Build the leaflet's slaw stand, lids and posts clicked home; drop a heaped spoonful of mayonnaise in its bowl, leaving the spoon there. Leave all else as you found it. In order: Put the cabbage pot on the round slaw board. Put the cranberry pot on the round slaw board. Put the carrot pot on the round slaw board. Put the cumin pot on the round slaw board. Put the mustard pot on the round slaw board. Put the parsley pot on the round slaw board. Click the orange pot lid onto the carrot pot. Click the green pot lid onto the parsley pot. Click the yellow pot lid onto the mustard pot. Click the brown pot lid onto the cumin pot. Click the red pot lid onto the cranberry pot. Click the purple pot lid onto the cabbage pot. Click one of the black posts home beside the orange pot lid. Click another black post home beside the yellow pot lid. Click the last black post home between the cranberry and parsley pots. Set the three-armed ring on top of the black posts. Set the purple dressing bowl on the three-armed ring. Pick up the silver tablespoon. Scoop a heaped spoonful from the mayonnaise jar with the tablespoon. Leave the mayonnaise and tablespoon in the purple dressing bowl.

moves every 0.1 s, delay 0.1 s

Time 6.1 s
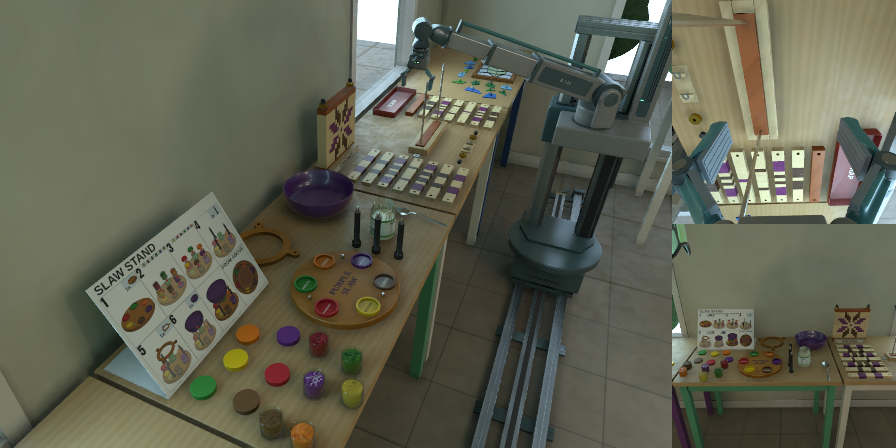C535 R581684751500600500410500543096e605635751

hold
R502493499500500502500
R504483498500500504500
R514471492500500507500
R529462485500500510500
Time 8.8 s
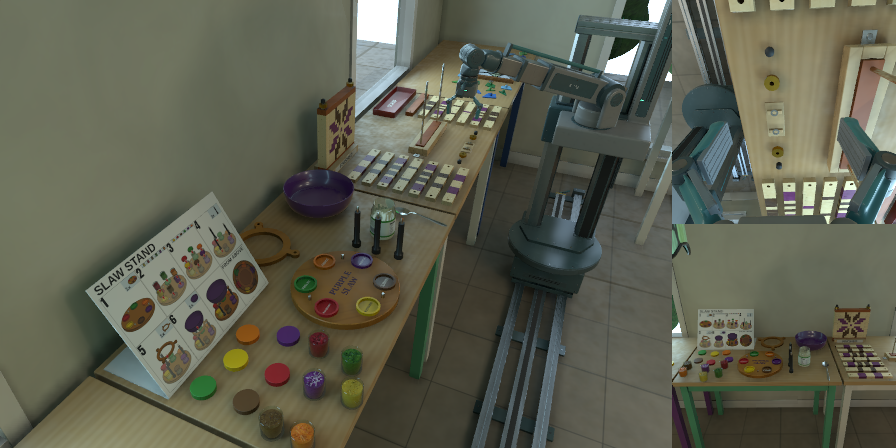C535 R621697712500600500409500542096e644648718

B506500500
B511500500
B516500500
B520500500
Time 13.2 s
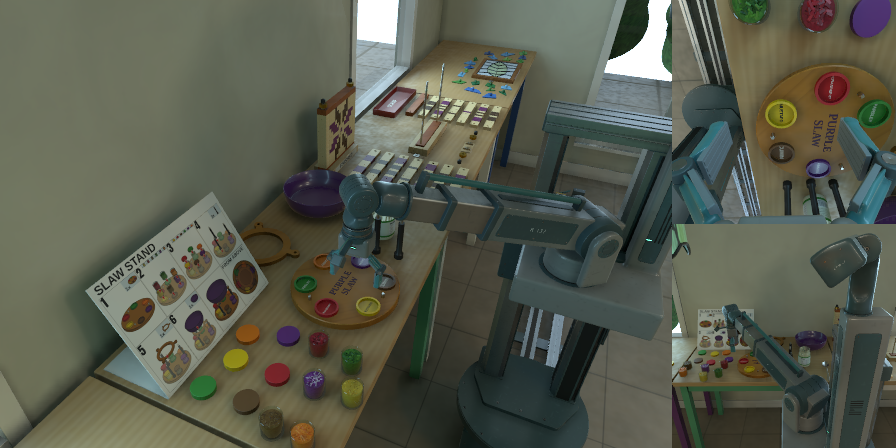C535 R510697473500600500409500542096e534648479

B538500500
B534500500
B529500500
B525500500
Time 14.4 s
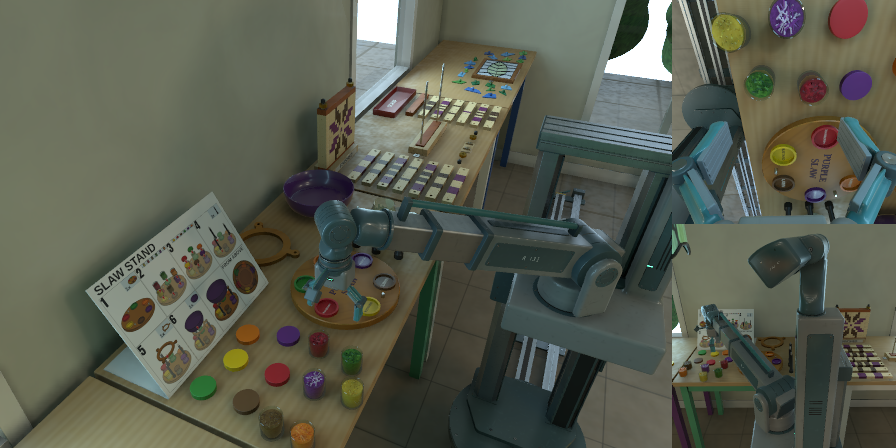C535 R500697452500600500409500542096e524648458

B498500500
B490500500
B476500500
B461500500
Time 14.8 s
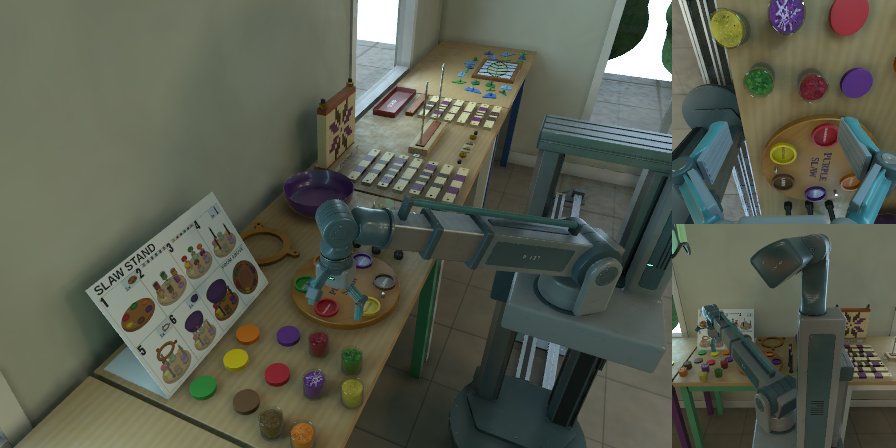C535 R501697454500600500409500542096e524648459

B449500500
B443500500
B442500500
B445500499
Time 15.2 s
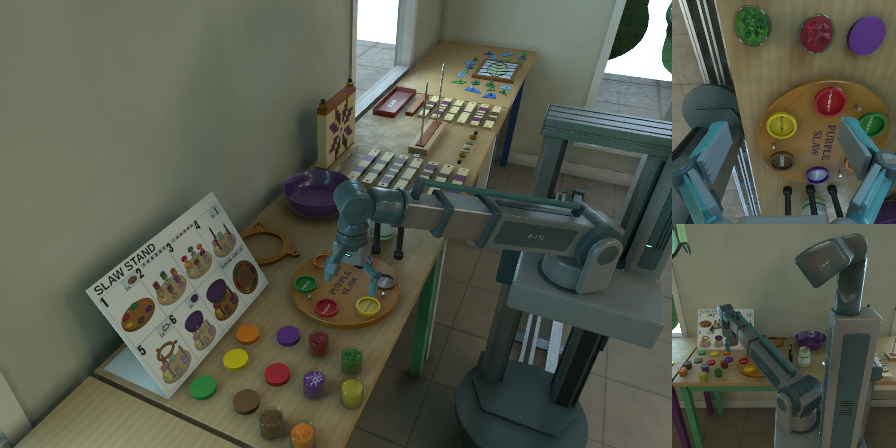C535 R511697474500600500409500542096e533648477

B453500499
B464500500
B479500500
hold
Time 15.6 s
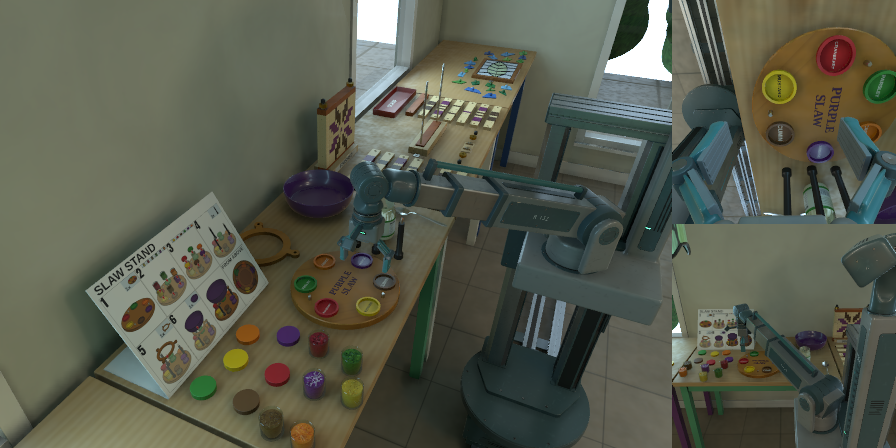C535 R519697491500600500409500542096e541648496

hold
hold
hold
hold
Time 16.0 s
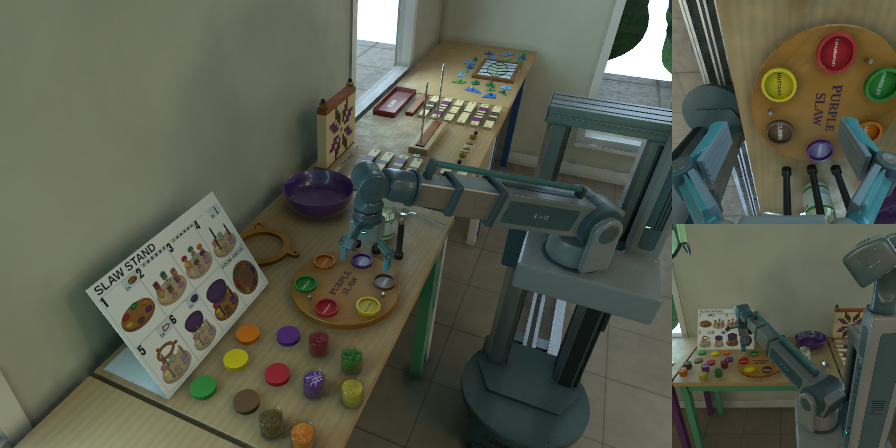C535 R519697491500600500409500542096e542648497

hold
R496503491500500500497
R490507481500500500489
R482513465
R476517452500500500482
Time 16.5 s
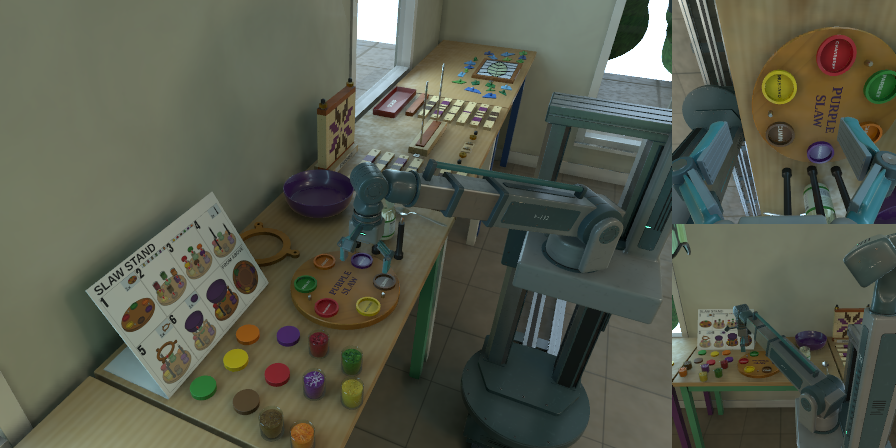C535 R517698488500600500409500542096e539649493

R472520443
R470521439500500500474
R469522438
R469522438499500500475
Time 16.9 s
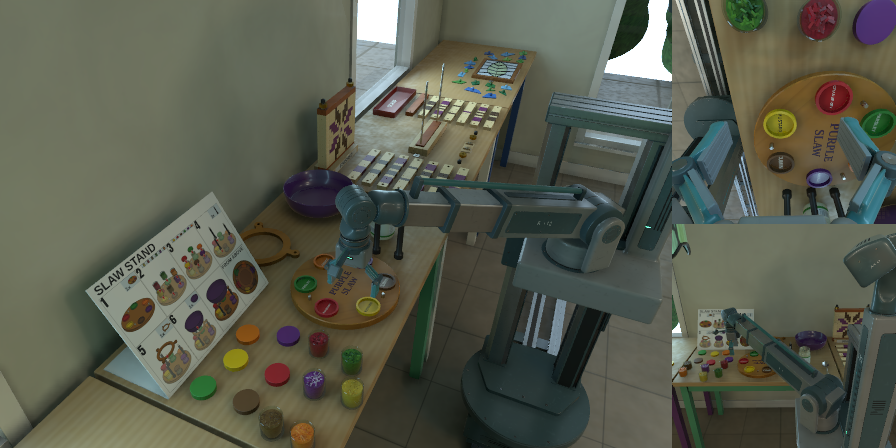C535 R509704473500600501409500542094e532653481

R469522437
R469522437
R469522437
R470522439
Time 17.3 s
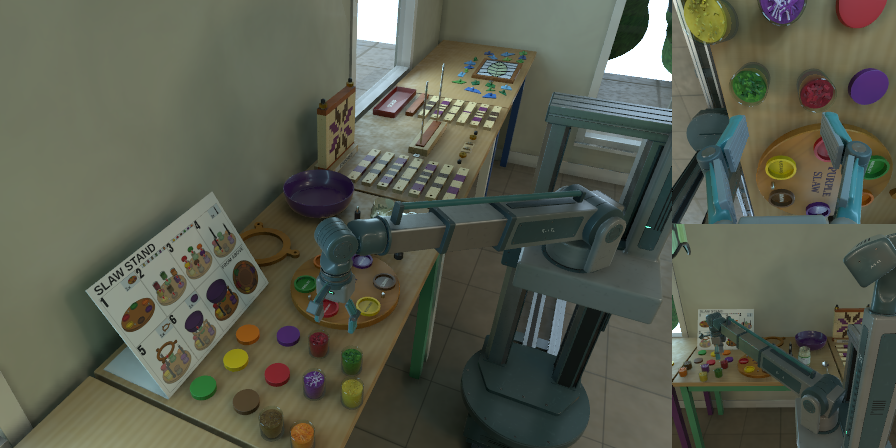C535 R498712451500600500409500542069e519660459

R474519447
R479515458500500500500
R487509474
hold
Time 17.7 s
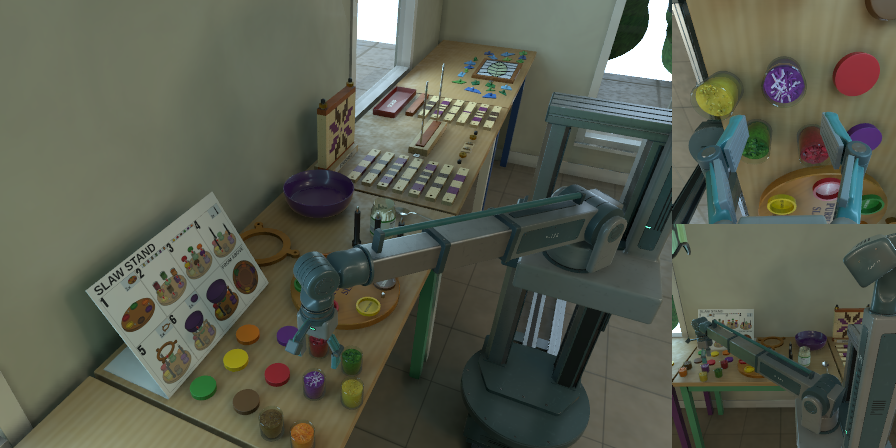C535 R491717435500600500409500542069e512663447

hold
hold
hold
R500513500
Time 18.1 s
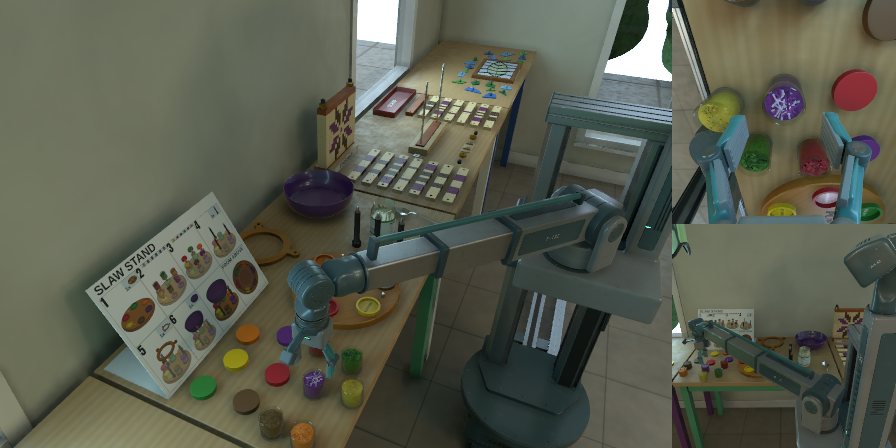C535 R489718432500600500409500542069e511664444

R500526500
R500539500
R500541500
R500531500
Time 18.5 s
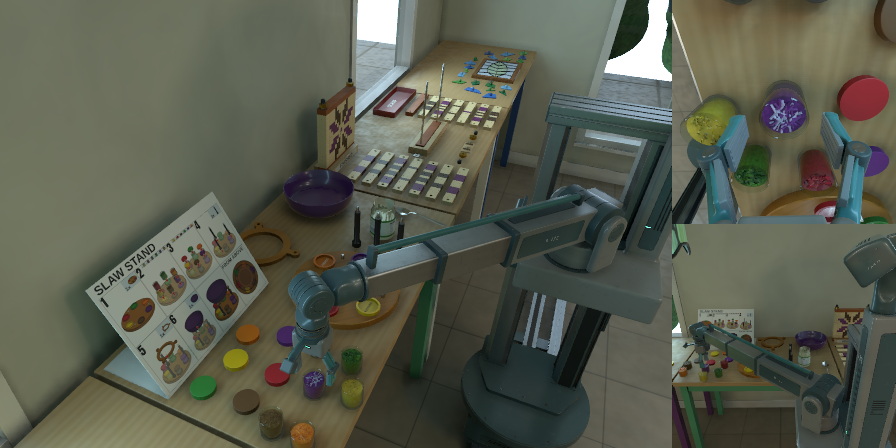C535 R489726432500600500409500542069e511670444

hold
hold
hold
hold
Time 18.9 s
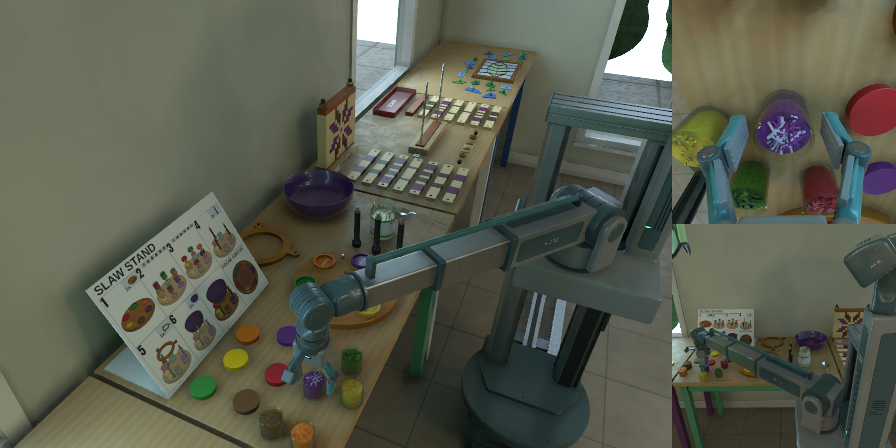C535 R489732432500600500409500542069e511677444

hold
R500500500500500500476
hold
hold
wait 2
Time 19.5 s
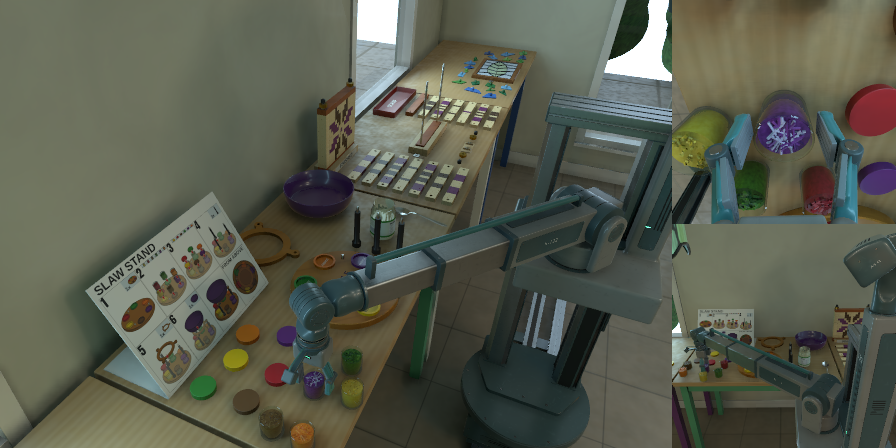C535 R489732432500600500409500542056e511677444

hold
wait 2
R500489501500502500500
R501477504500504500500
R505463516500508500500
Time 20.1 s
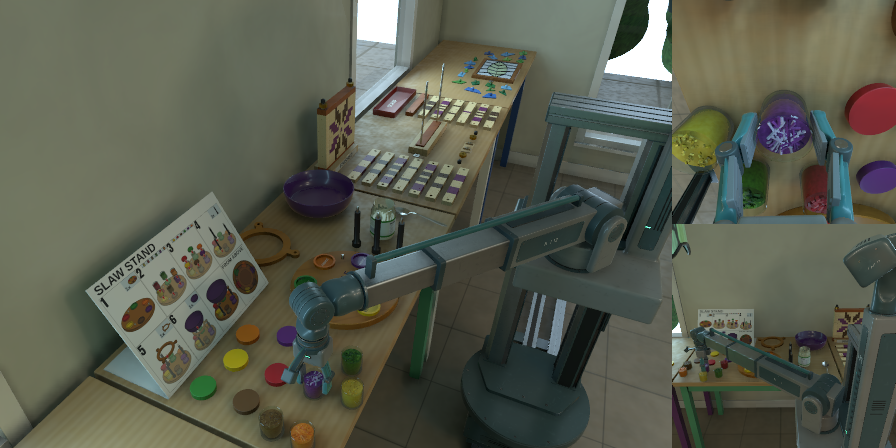C535 R489731432500600500410500543049e511676444

R509456531500512500500
R514459548500515500500
R517469561500517500500
R520482569500517500500
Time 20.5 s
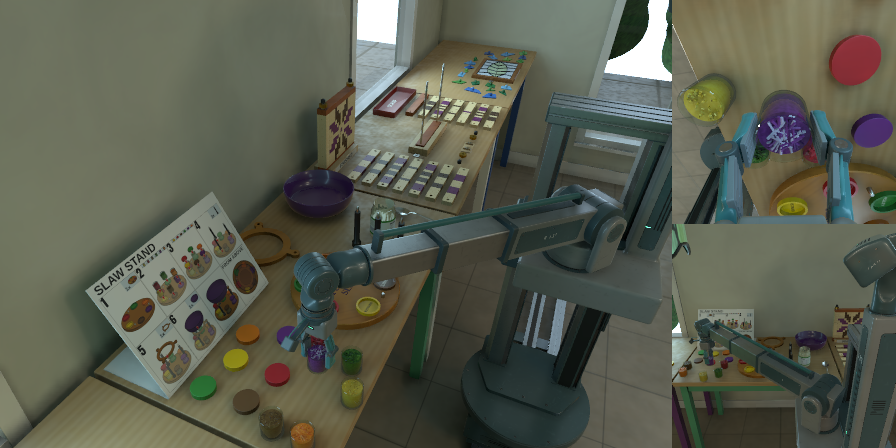C535 R493717445500600500417500556049e515664456

R521491572500517500500
R521496573500517500500
R521499574500517500500
R521501574500517500500
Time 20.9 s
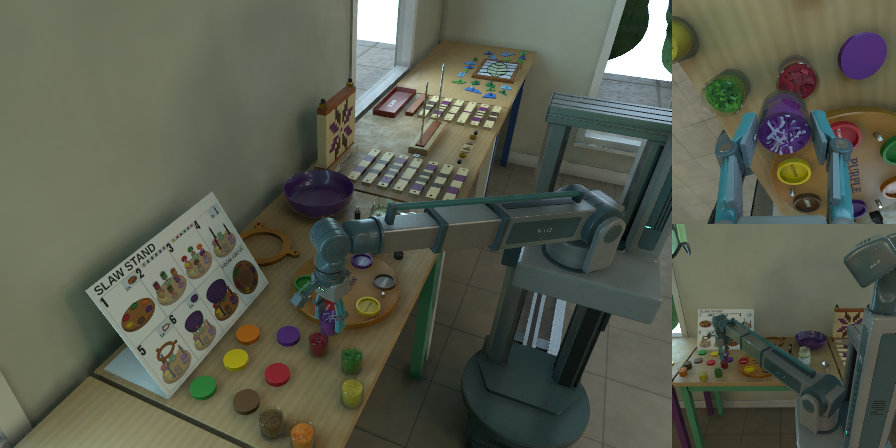C535 R499715468500600499430500571049e522662477

R521501574501517500500
R521501573501517500500
R521501573501517500500
R522501574500517500500
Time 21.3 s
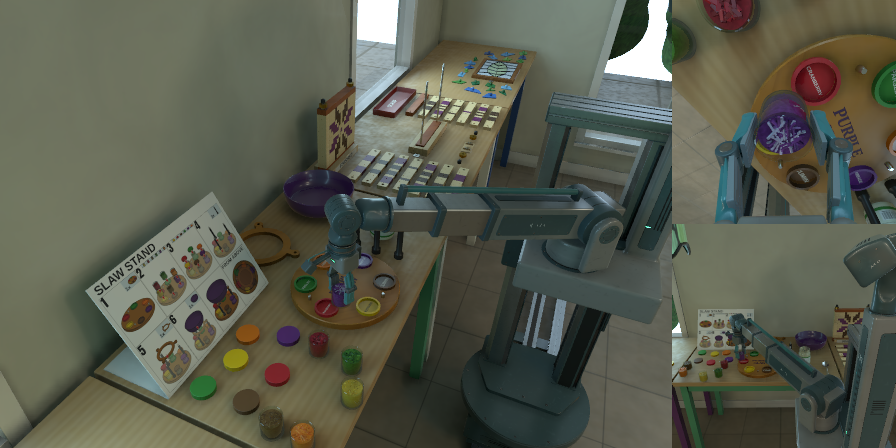C535 R505715489500600499442500582049e528663493

R522501574500517500500
R522501574501518500500
R521501573501517499500
R521503573501517499500
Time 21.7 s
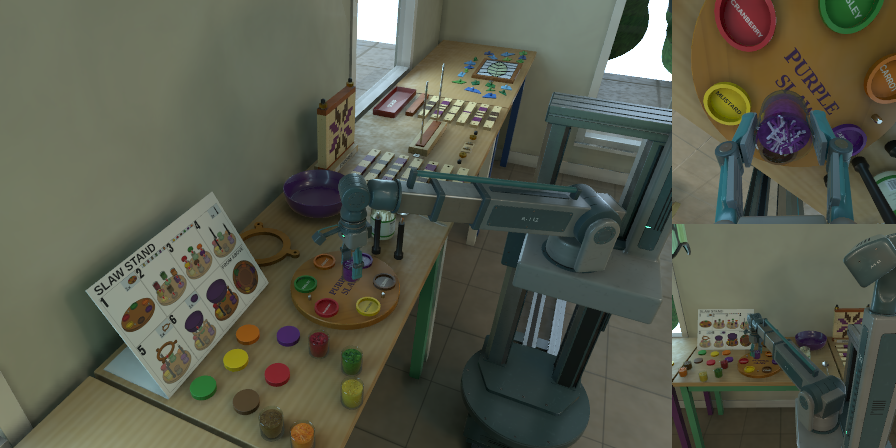C535 R513716516500600499461500592049e537663518

R521505571500517500500
R518508561501515500500
R514509548501512500500
R509508530
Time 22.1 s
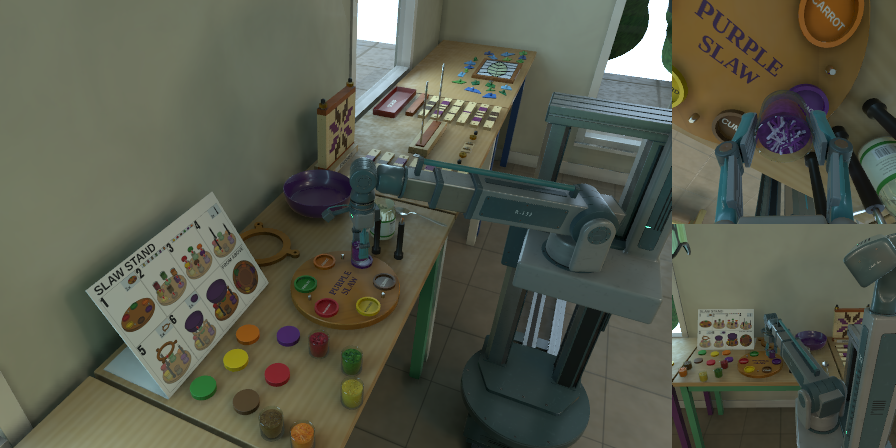C535 R519718536500600499478500597049e543665535

hold
R502501505500501500500
R500500501
hold
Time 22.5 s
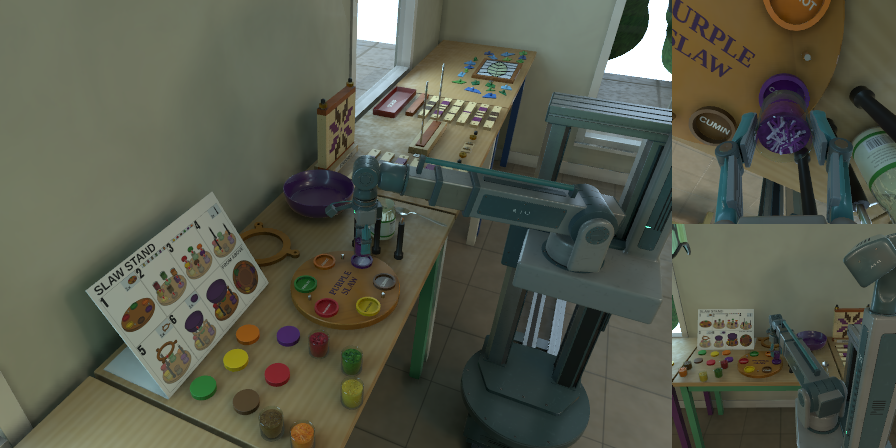C535 R520719540500600500480500598049e544666538

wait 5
R499508499
R499516499
R499522499
R500522500
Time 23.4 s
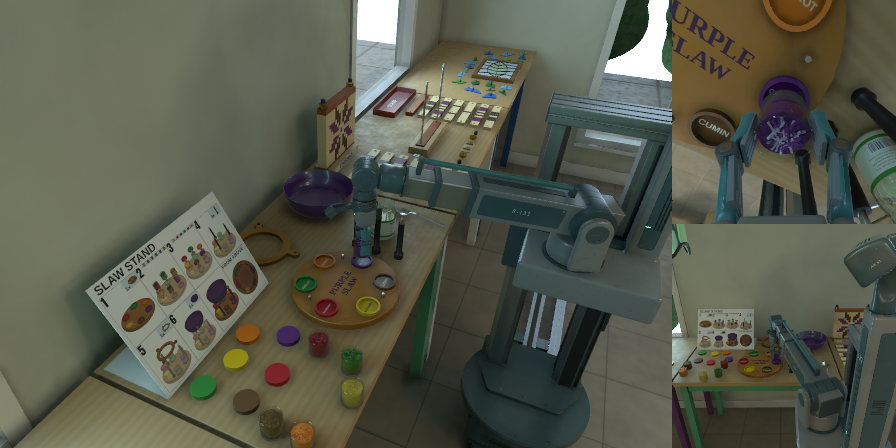C535 R519722540500600500480500598049e544670538

R500515500
hold
R500503500
hold
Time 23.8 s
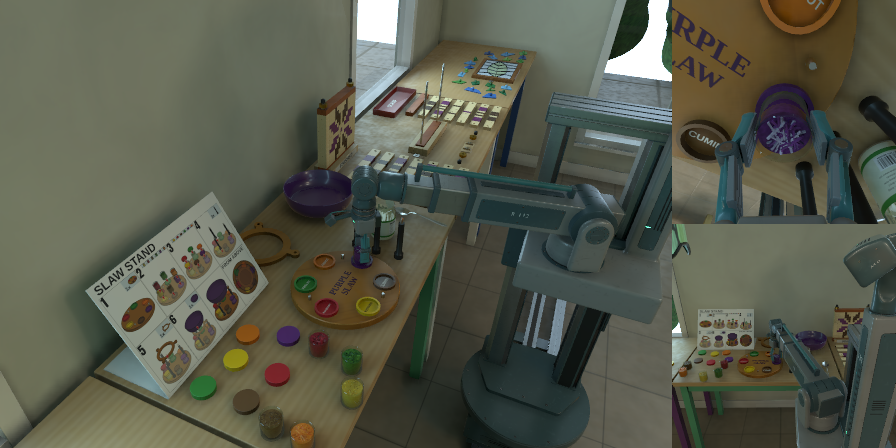C535 R519727540500600500480500598049e544673538

hold
R501501500500500500517
hold
hold
hold
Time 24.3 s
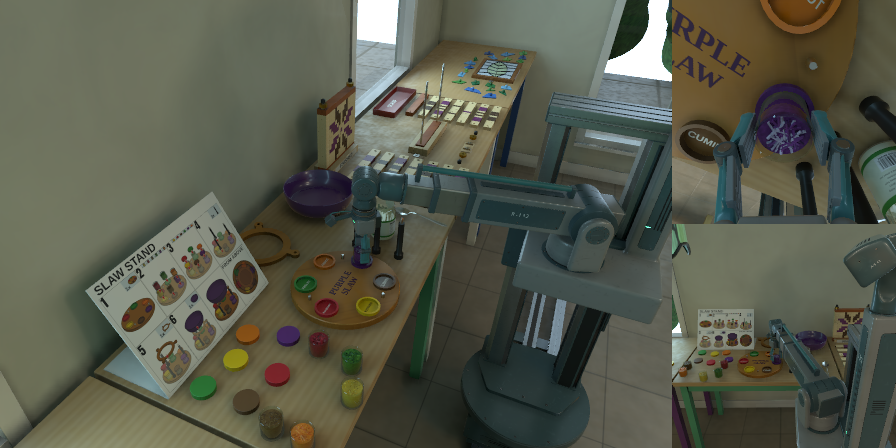C535 R520727540500600500480500598061e544673538

hold
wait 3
R500489500
R499477498
R496463490
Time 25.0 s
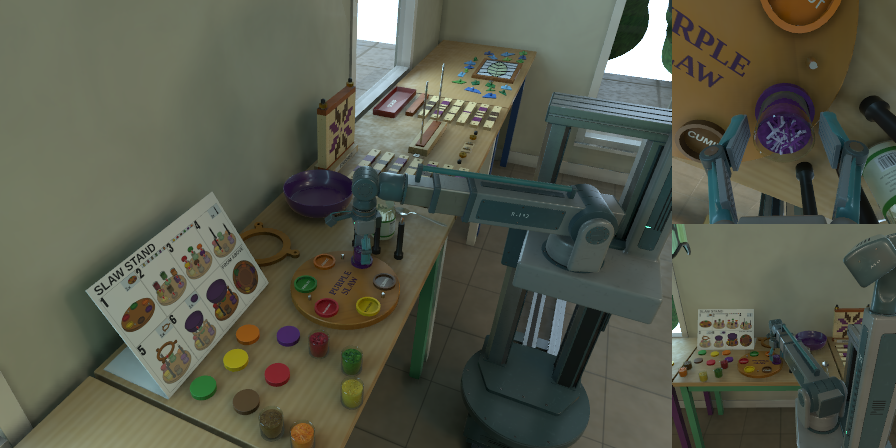C535 R520726540500600500480500598067e544671538

R491456478
R485462461
R480475445
R476490435
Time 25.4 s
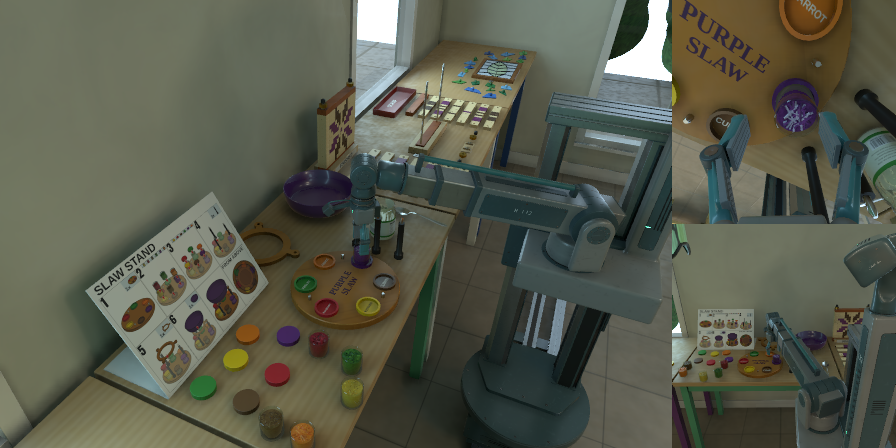C535 R517713532500600500480500598067e540661529

R475500431
R474505430
R474507430500500500503
R474508429
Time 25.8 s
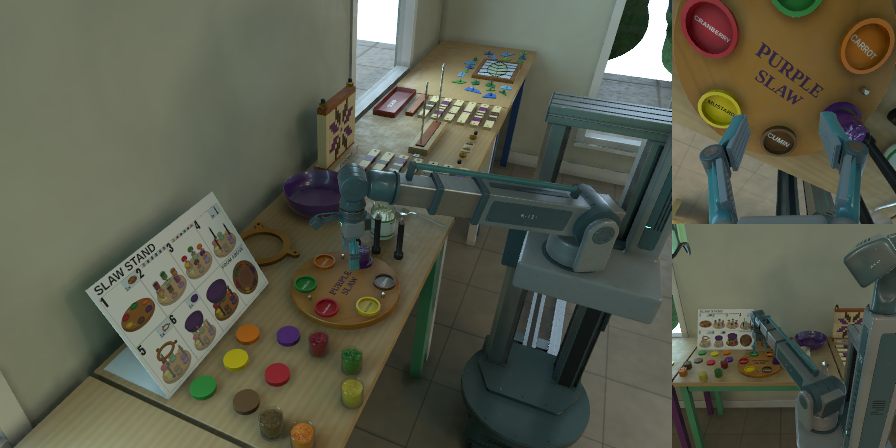C535 R509712510500600500480500598067e532661511

R475508429
R475508429499500500500
R475508429
R474508430
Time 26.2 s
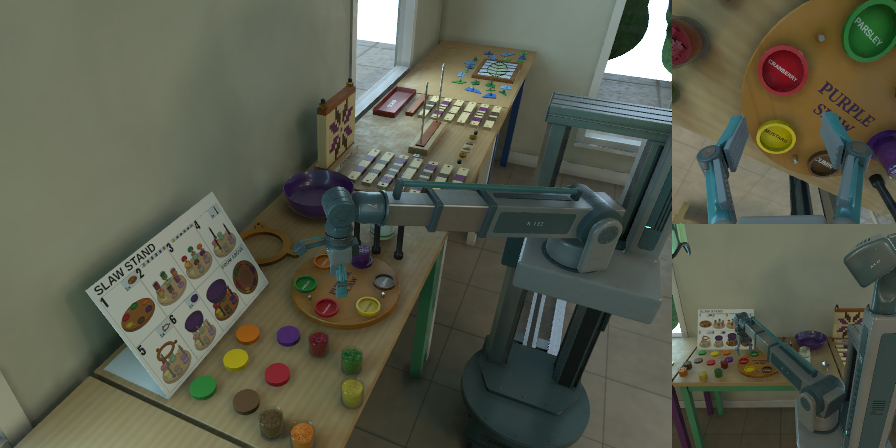C535 R501715490500600501480499598070e525662496

R475508432
R478507440
R483505452
R489503470
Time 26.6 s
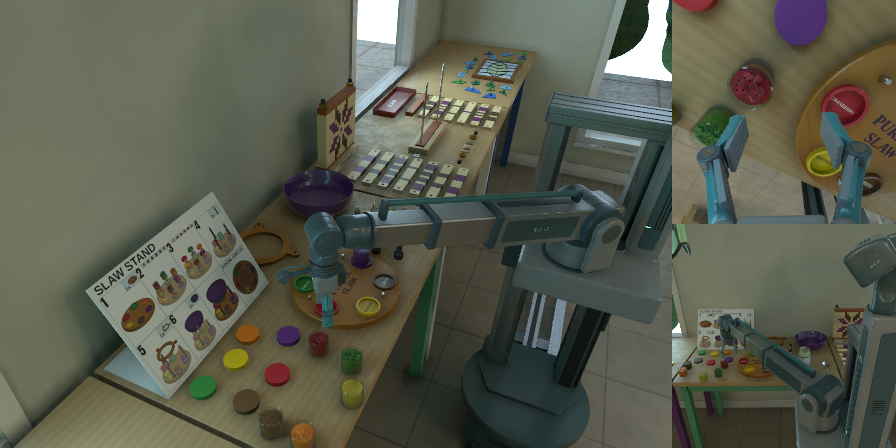C535 R493718467500600500480500598070e515664473

hold
hold
R500500498
hold
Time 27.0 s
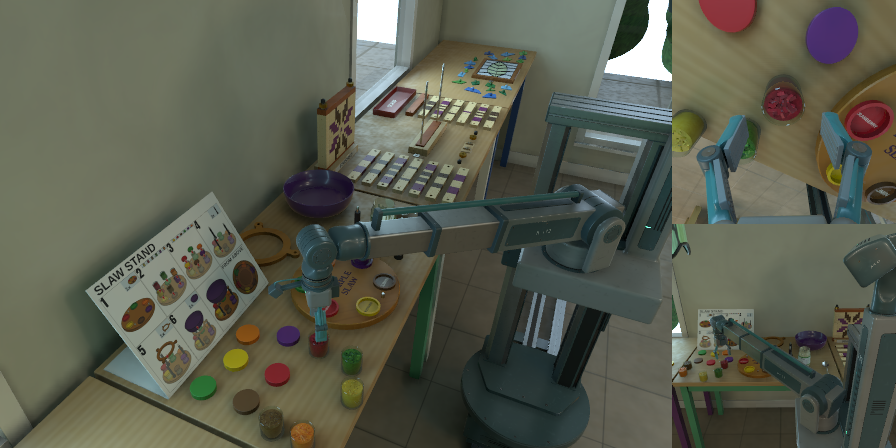C535 R491718461500600500480500598070e514665470

hold
R500513500
R500526500
R500539500
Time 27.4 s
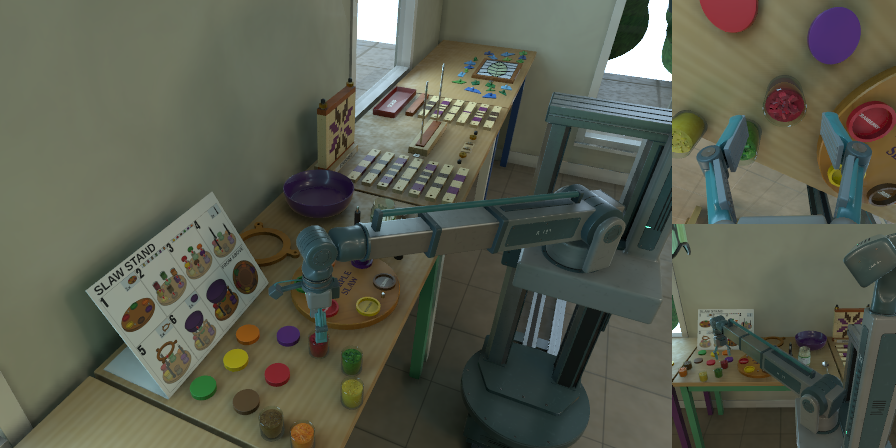C535 R491721461500600500480500598070e514667470

R500541500
R500531500
hold
hold
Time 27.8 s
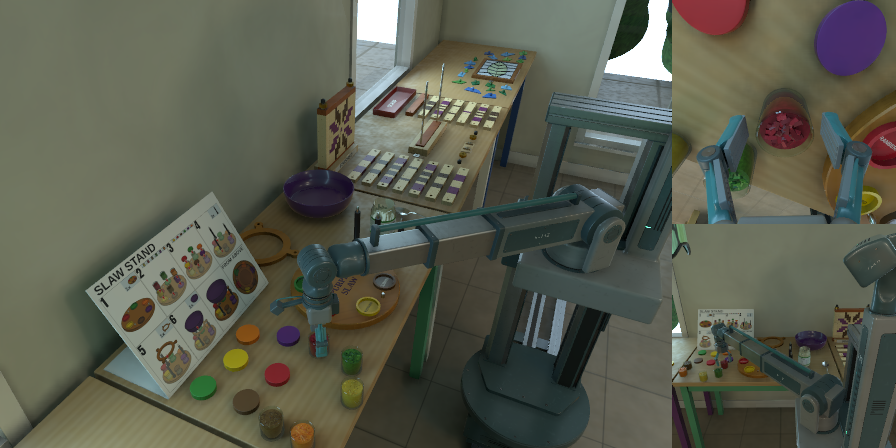C535 R491731461500600500480500598070e514675470

hold
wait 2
R500500500500500500476
hold
hold
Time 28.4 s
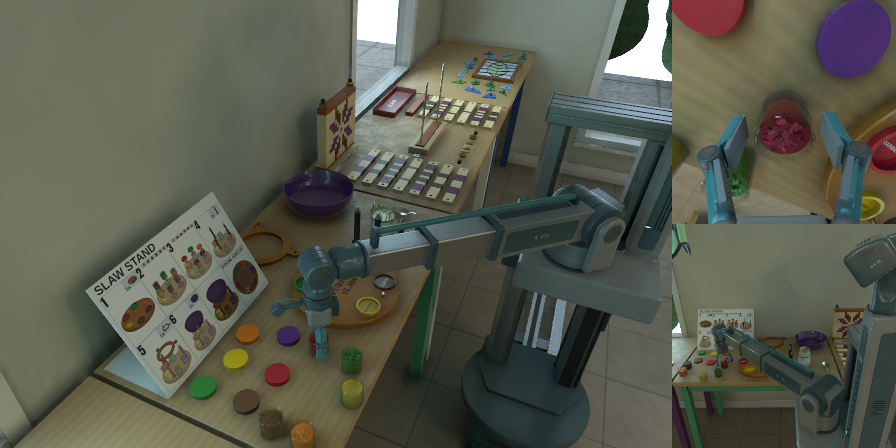C535 R491732461500600500480500598069e514677470

hold
hold
hold
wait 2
R501490504
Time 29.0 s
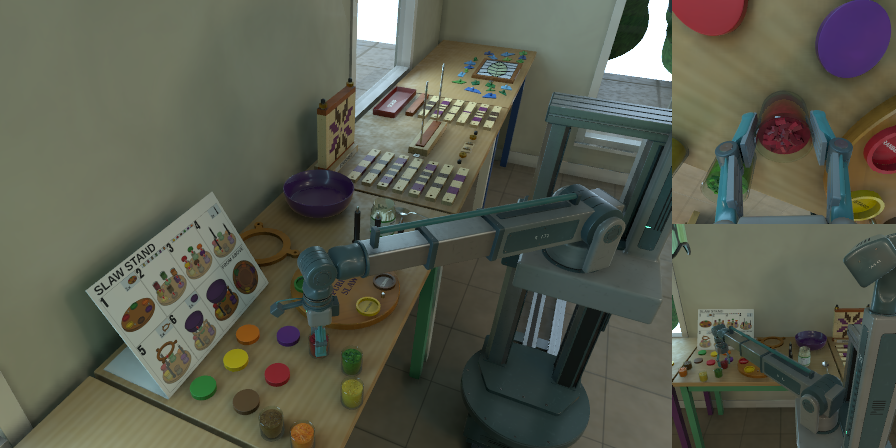C535 R491732461500600500480500598049e514677470

R502480511
R504472529
R506469547
R508470562
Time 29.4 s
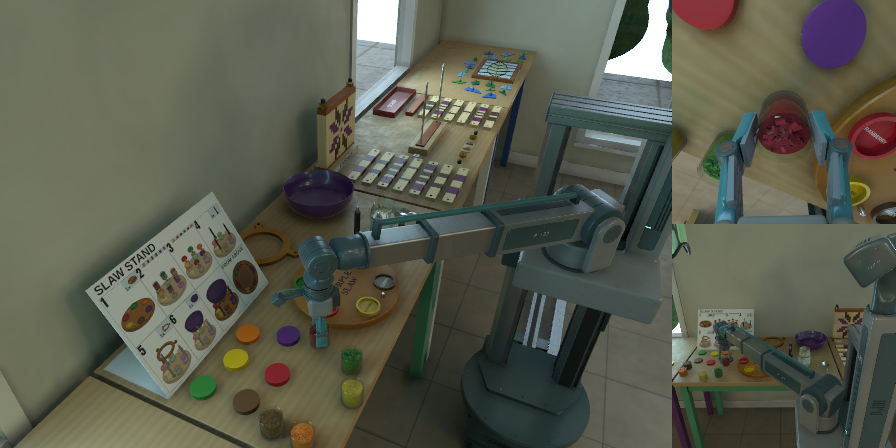C535 R492725468500600500480500598049e515671476

R509475568
R508484561
R507493550
R504498531
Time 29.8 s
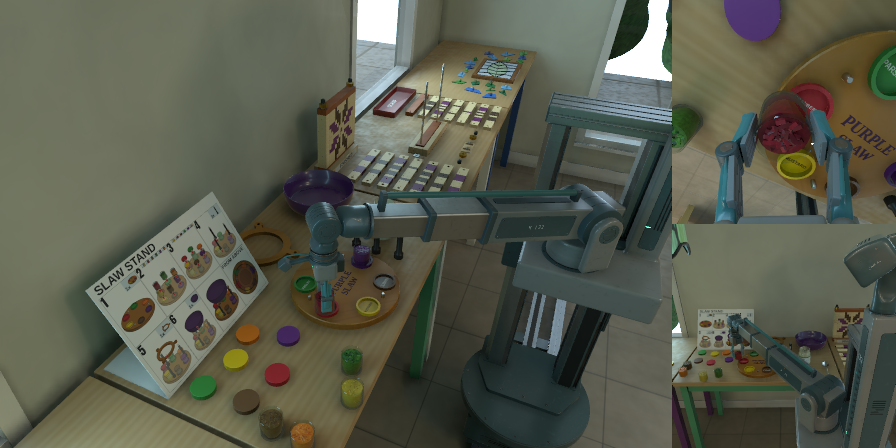C535 R494719486500600499480501598049e518666491

R502500516
hold
hold
hold
